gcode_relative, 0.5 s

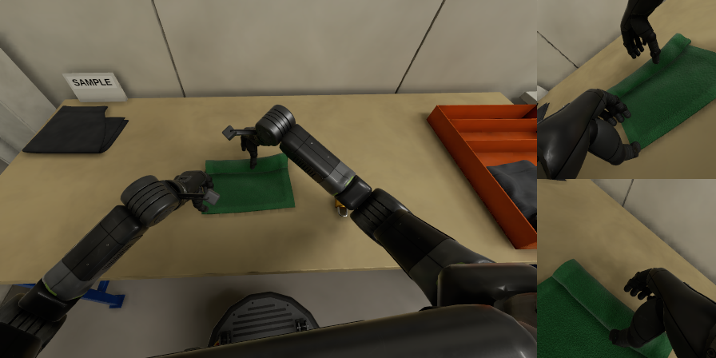R 555 -16 63, -6 17 -98, 98 18 -3, 67, tips 15 6 124, 21 88 125, 4 87 125, -12 88 122, -27 87 110. L 416 113 60, 4 -12 -99, -98 17 -7, 42, tips 15 -18 124, 21 -75 125, 4 -76 125, -13 -76 122, -28 -78 109. Base. Head -8 52. Camera 82 -10 585, 58 -9 -81, -14 -99 1

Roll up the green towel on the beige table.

T1 G91 G1 X-0.4 Y3.5 Z-4.2 A0.0 B0.0 C0.0 S66.4
T2 G91 G1 X-7.8 Y0.1 Z-4.2 A0.8 B-0.2 C0.0 S42.0
